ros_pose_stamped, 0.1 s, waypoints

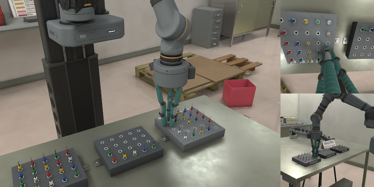R 596 49 42, 0 0 -100, 61 -79 0, 15. Camera 1087 -406 484, -73 51 -46, 58 81 -1
pose: {position: {x: 0.5955, y: 0.0493, z: 0.0419}, orientation: {x: -0.946, y: -0.324, z: 0.001, w: 0.001}}
gripper: {position: 0.0150}

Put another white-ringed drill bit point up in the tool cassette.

pose: {position: {x: 0.5956, y: 0.0494, z: 0.0421}, orientation: {x: -0.946, y: -0.325, z: 0.002, w: 0.004}}
gripper: {position: 0.0000}
